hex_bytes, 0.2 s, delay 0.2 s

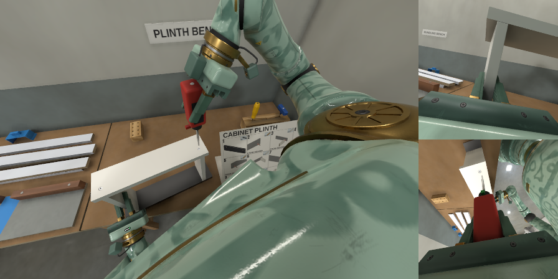R -43 226 248, -46 86 -22, 43 -1 -90, 42. L -316 526 127, -42 -38 83, 89 0 45, 18. Base. Head -40 54. Camera 671, 0 81 59, 100 0 0

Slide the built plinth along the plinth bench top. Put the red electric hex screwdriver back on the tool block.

86772C74C8998D191EB64800800800800800800FFF800800800800800
